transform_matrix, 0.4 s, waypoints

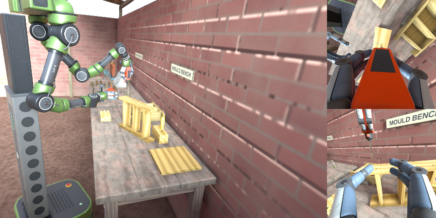R 468 -87 333, 100 6 4, 6 -100 0, 36, tips 0 -27 145, 12 26 147, -12 26 146. L 604 -38 436, 1 0 -100, 99 14 1, 35, tips 0 26 144, 12 -27 146, -12 -26 146. Base. Camera -315 -1448 745, 66 69 -31, 74 -67 8
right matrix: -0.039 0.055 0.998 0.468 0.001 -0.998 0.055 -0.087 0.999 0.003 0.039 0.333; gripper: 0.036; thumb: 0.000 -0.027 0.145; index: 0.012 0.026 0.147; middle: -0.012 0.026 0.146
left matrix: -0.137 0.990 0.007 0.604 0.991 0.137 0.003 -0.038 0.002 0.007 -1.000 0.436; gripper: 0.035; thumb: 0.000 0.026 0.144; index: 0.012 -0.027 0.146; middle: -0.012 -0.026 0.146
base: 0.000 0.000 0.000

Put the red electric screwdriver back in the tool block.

right matrix: -0.033 0.056 0.998 0.467 -0.001 -0.998 0.056 -0.084 0.999 0.001 0.033 0.333; gripper: 0.037
left matrix: -0.138 0.990 0.009 0.602 0.990 0.138 -0.001 -0.034 -0.002 0.009 -1.000 0.438; gripper: 0.020; thumb: 0.000 -0.006 0.130; index: 0.012 0.000 0.137; middle: -0.012 0.000 0.137
base: 0.012 -0.014 -0.064
